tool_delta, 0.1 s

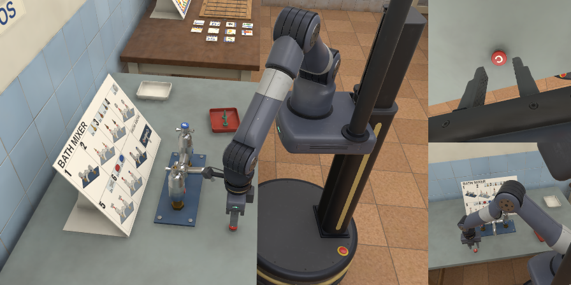R 75 855 660, -1 100 0, 10 0 100, 38. Base. Camera 1732, 1 66 75, 100 -2 0

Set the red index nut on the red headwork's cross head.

R500500504500500500500 B500500500
